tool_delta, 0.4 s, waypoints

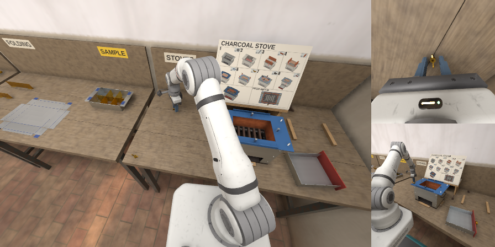R -66 658 650, 0 100 0, -38 1 93, 30. Base. Camera 674, 0 78 62, 100 0 0

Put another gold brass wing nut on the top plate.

R500500503500500500470 B500500500
